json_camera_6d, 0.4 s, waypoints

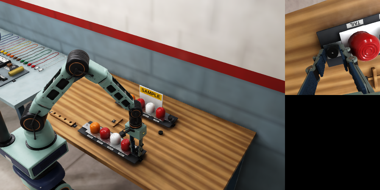R -32 294 1507, 1 81 59, -80 -35 49, 35. Base. Camera 1190, -1 -81 -59
{"arm": {"position": [-0.032, 0.294, 1.507], "rotation": [-0.604, 0.474, -0.640, -0.797, -0.349, 0.493], "gripper": 0.035}, "base": [0.000, 0.000, 0.000]}

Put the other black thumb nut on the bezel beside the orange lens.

{"arm": {"position": [-0.031, 0.288, 1.505], "rotation": [-0.571, 0.489, -0.660, -0.821, -0.333, 0.464], "gripper": 0.035}, "base": [0.000, 0.000, 0.000]}
